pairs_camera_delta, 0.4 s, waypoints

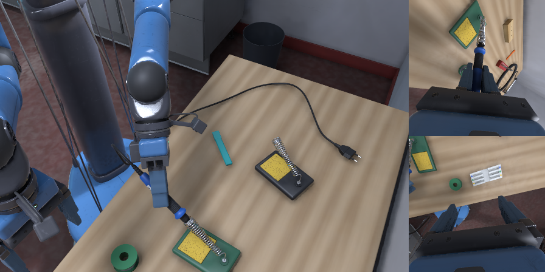R -245 166 589, 6 70 71, -52 63 -58, 94. L -84 120 726, 9 98 18, 7 17 -98, 22. Camera 1622, -1 -65 -76

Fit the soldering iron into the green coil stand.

R: position x=+0 y=+0 z=+0 | L: position x=+11 y=+10 z=+3 rotation rx=+0.3 ry=+0.2 rz=+0.4 grip=-22
